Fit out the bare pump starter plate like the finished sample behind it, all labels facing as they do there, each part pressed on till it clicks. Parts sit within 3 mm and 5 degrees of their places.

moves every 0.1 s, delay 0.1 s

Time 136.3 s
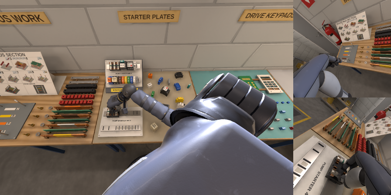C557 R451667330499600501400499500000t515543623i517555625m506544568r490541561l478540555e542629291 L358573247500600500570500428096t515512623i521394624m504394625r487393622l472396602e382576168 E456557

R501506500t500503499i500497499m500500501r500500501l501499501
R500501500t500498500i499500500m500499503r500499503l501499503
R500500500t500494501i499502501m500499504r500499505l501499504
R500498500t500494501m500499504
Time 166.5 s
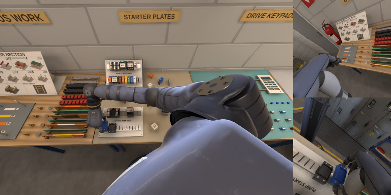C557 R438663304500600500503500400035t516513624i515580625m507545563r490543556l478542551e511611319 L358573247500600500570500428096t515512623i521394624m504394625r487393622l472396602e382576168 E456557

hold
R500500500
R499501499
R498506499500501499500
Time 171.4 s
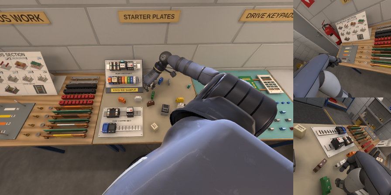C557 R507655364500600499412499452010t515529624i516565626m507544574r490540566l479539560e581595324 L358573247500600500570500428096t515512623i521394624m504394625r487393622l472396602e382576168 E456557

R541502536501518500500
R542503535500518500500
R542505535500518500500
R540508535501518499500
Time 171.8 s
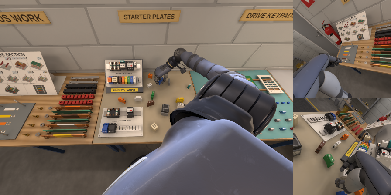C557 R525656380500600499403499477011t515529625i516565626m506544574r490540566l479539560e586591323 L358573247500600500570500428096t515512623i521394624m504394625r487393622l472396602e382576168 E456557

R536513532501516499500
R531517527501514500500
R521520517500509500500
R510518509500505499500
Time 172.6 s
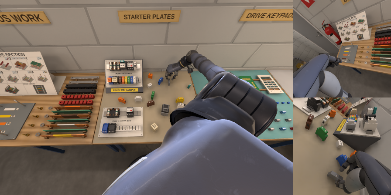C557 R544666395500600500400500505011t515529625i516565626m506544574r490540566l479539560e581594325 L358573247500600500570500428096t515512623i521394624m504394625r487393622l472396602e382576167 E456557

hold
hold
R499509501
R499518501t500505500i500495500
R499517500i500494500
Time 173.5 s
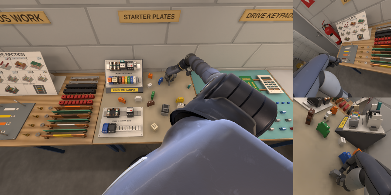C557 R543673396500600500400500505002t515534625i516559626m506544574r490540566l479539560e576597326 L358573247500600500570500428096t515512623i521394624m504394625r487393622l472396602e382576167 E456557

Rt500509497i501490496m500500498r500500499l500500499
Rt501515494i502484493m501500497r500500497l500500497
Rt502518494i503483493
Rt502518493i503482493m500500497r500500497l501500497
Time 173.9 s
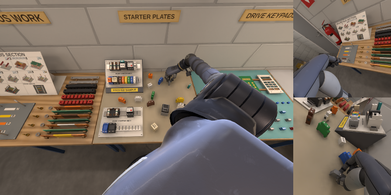C557 R543673396500600500400500505000t515535624i516557626m506544573r490540565l479539558e576597326 L358573247500600500570500428096t515512623i521394624m504394625r487393622l472396602e382576168 E456557

R500494499m500500497r500500497l501500497
R499487497i503483493m500500497
R494476490t502517494i503482493m500500497r500500497l500500498e525488491
R487468480m500500497r500500497l500500498
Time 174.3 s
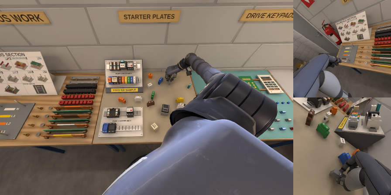C557 R543670396500600501400500505000t515536624i516557626m506544569r490540561l479539555e579596325 L358573247500600500570500428096t515512623i521394624m504394625r487393622l472396602e382576167 E456557

R480469468
R474477459499499501500m500500497r500501498l500501498
R471487455499498501500
R470492455
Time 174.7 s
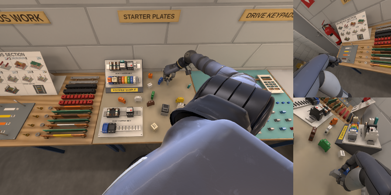C557 R536658384500600500400500505000t515536624i516557626m507544566r491540558l479540553e592589318 L358573247500600500570500428096t515512623i521394624m504394625r487393622l472396602e382575168 E456557

R470496454500499500500m500501498r499501499l500501499
R470498454500499500500e511495488
R470499454e508496491
R470498454499498501500m500500499r500502499l500501500
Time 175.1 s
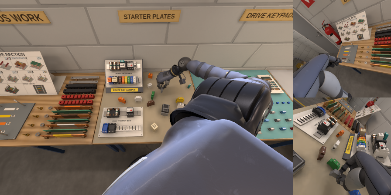C557 R523656364501600501400501503000t515536624i516557626m507545564r490541557l478541551e599586311 L358573247500600500570500428096t515512623i521394624m504394625r487393622l472396602e382575168 E456557

R470498454
R471499454
R471499454500499500500
R471499454
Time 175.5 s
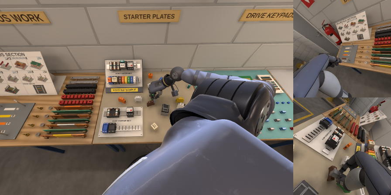C557 R510656344500600500400500501000t515536624i516557626m507545563r490543556l478542551e600587308 L358573247500600500570500428096t515512623i521394624m504394625r487393622l472396602e382575168 E456557

R470499454500499500500e490524487
R470500454500499501500e487529483
R470502454500498501500e484532480
R472506455
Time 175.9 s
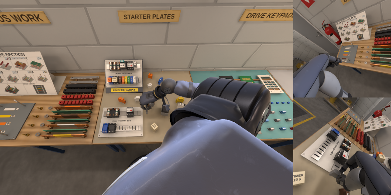C557 R498656325500600500400500500000t515536624i516557626m507545563r490543556l478542551e596596303 L358573247500600500570500428096t515512623i521394624m504394625r487393622l472396602e382575168 E456557

R474512460
R478518466500499500500
R486521477
R493519488
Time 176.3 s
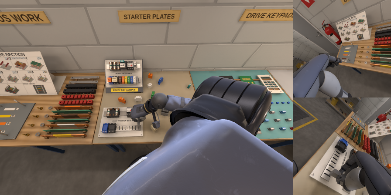C557 R487660308500600500400500498000t515536624i516557626m507545563r490543556l478542551e588609293 L358573247500600500570500428096t515512623i521394624m504394625r487393622l472396602e382575168 E456557

R498512496
hold
hold
hold
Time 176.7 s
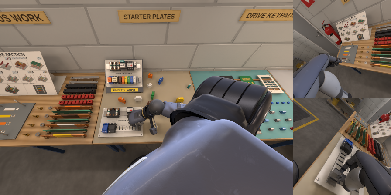C557 R485666305500600500400500498000t515536624i516557626m507545563r490543556l478542551e586612290 L358573247500600500570500428096t515512623i521394624m504394625r487393622l472396602e382575168 E456557

R500503501500500502500
R500506501500500503500
R500508501500500503500
R500509500
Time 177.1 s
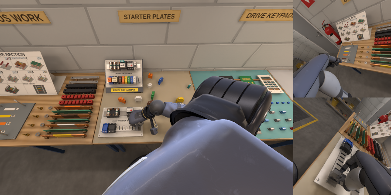C557 R485667305498600500400498498000t515536624i516557626m507545563r490543556l478542551e587611290 L358573247500600500570500428096t515512623i521394624m504394625r487393622l472396602e382575168 E456557

R500509500
R500508500
R500505500
hold
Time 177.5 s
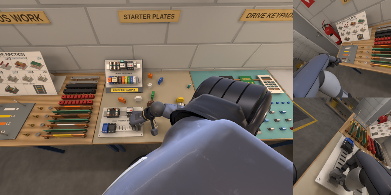C557 R484670305496600500400496498000t515536624i516557626m507545563r490543556l478542551e587612289 L358573247500600500570500428096t515512623i521394624m504394625r487393622l472396602e382575168 E456557

hold
hold
R501506500t504525490i505474488
R502509500t505532485i507468483
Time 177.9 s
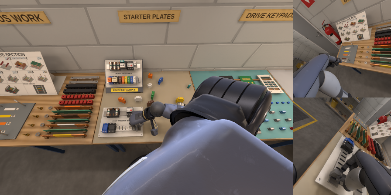C557 R484670305496600501400496498000t515536624i516557626m507545563r490543556l478542551e587612290 L358573247500600500570500428096t515512623i521394624m504394625r487393622l472396602e382576168 E456557

R502512500
R502515500
R502515500i507468482
hold
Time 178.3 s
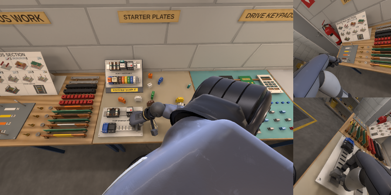C557 R484671306495600501400495498000t515536624i516556625m507545563r490543556l478542551e586612290 L358573247500600500570500428096t515512623i521394624m504394625r487393622l472396602e382576168 E456557

hold
R501507500t503525489i505475488
R501500500t501509497i502491497
R500499501t500499500i500501500
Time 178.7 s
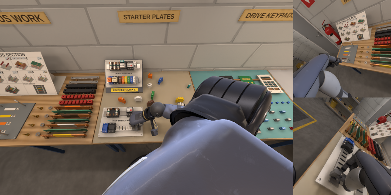C557 R484671305495600501400495498000t515536624i516556625m507545563r490543556l478542551e586612290 L358573247500600500570500428096t515512623i521394624m504394625r487393622l472396602e382576168 E456557

R500497501t500498500i500502500
R501491500t500498500i499503500e500500498
R502483501t500501500i499500500
R509470503500502500500t500496500i499505500m500500501r500500501l500500501
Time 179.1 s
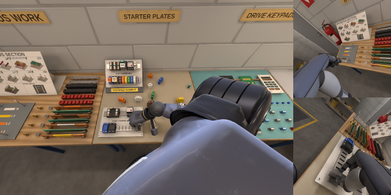C557 R485669305496600500400496498004t515533624i516559626m507545563r490543556l478542551e587611289 L358573247500600500570500428096t515512623i521394624m504394625r487393622l472396602e382575168 E456557

R518462509500504499500t500487500i500513499m500499505r500500503l501498503
R530466514500506499500t500479500i500521499m500499504r500499504l500499503
R539476518500507499500t500476500i500524500m500499507r500498507l501498505
R545486520500508500500m500500506l500499503e535456495
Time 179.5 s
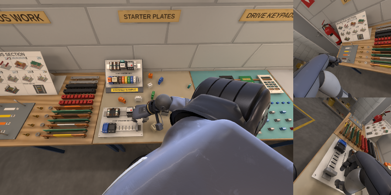C557 R492655308497600501400497503021t515522624i515571625m507544566r490542559l478540554e595604292 L358573247500600500570500428096t515512623i521394624m504394625r487393622l472396602e382575168 E456557

R546493521500509500500m500500506r500500503l500500503e532457489
R547498521500509499500r500500502l500500502e528458487
R547501522500509498500r500500502e522463484
R546502522500509499500e515476472
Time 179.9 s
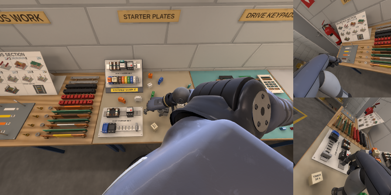C557 R511651317497600501401497515045t515506624i515588626m507544573r490541564l478540558e609585288 L358573247500600500570500428096t515512623i521394624m504394625r487393622l472396602e382575168 E456557

R545502522500509499500r500499501l500500501e508493461
R546502521500509499500e502504455
R547502521500509499500e496511456
R547503521500509499500l501499501e489519460
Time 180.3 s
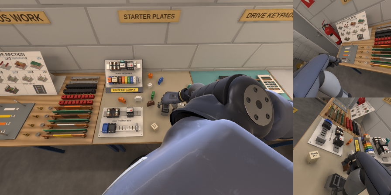C557 R531652327498600501404498528046t515505624i515588626m507544574r490540566l478540559e613579274 L358573247500600500570500428096t515512623i521394624m504394625r487393622l472396602e382575168 E456557

R546504522500509499500e484526466
R543507521499509499500e480530473
R539509518499508499500e478531481
R528511513500505499500e479528489
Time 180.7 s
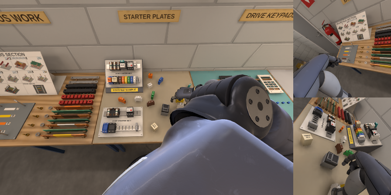C557 R550653336499600500409499541046t515505624i515588626m507544574r490540566l479539560e607589259 L358573247500600500570500428096t515512623i521394624m504394625r487393622l472396602e382575168 E456557

R517512508500503499500e483522494
R508508504500502499500e490512498
hold
hold
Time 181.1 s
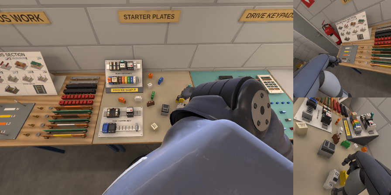C557 R559658339499600500411500546046t515505624i515588626m507544574r490540566l479539560e600599255 L358573247500600500570500428096t515512623i521394624m504394625r487393622l472396602e382576168 E456557

hold
R500510500
R500520500
R499524499
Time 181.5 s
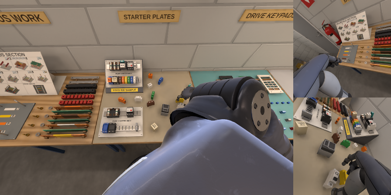C557 R559659340500600500411500546046t515505624i515588626m507544574r490540566l479539560e600599256 L358573247500600500570500428096t515512623i521394624m504394625r487393622l472396602e382576168 E456557

R500521500t500505500i500496500
R500515500
R500510500t500505500i500496500
R500506500t500505500i500495500
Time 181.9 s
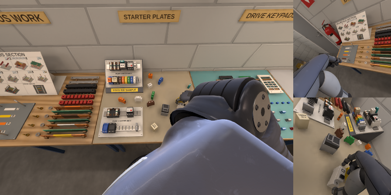C557 R559668339500600500411500546041t515508624i515585626m507544574r490540566l479539560e597602256 L358573247500600500570500428096t515512623i521394624m504394625r487393622l472396602e382576168 E456557

hold
Rt500504500i499500500
Rt500502500i500497500
Rt501508499i501490499m500500499r500501498l500501498
Rt501515499i502483498m500500497r500500497l501500497
Rt501517498i502482498r500500497l501500497
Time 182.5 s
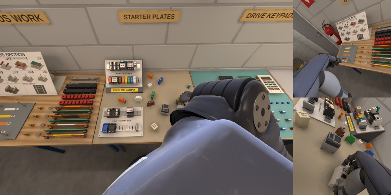C557 R559670339500600500411500546036t515512624i515582625m507544573r490540566l479539559e597603256 L358573247500600500570500428096t515512623i521394624m504394625r487393622l472396602e382576168 E456557

R500495500t500519498i501482498m500500497r500500497l501500497
R499487501i501482497m500500497r500500497
R496472507t501518497m500500497r500500497l500500498
R491459515500502500500m500500497r500500497l500500498
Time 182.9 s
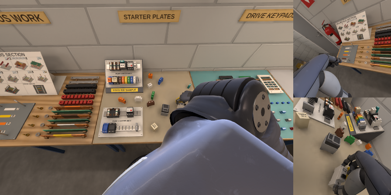C557 R559667340500600500411500546034t515513624i515581625m507544570r490540562l479539556e597602256 L358573247500600500570500428096t515512623i521394624m504394625r487393622l472396602e382576168 E456557

R484461526500505499500
R478470535500507500500m500500497r500501497l500501498
R473479541500508500500
R470486543500509500500m500500497l500501498e489514543
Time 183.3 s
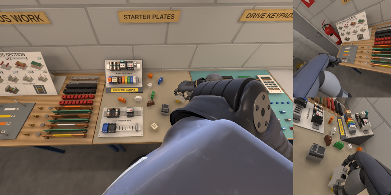C557 R553652350500600500414500552034t515513624i515580625m507544566r491540559l479540553e600601266 L358573247500600500570500428096t515512623i521394624m504394625r487393622l472396602e382576168 E456557

R468491543500511500500m500501498r499501499
R466495541501512500500
R463497538501512500500
R460498535501514500500r500502499l500501499
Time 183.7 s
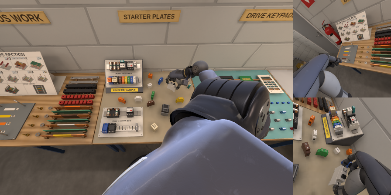C557 R539648367501600500423501564035t515513624i515580625m507545563r490541557l479541552e594606284 L358573247500600500570500428096t515512623i521394624m504394625r487393622l472396602e382575167 E456557

R457498530500516500500
R453499522500517500500
R452499509501518500500e458523513
R453498496501518501500
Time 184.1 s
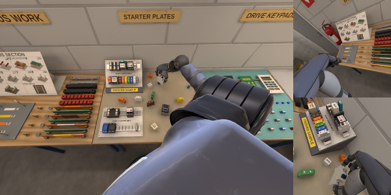C557 R521648380501600499439501579035t515513624i515580625m507545563r490543556l478542551e581613298 L358573247500600500570500428096t515512623i521394624m504394625r487393622l472396602e382575167 E456557

R455498481501518501500
R458498470501518500500
R464498462500517500500
R469498457500515500500
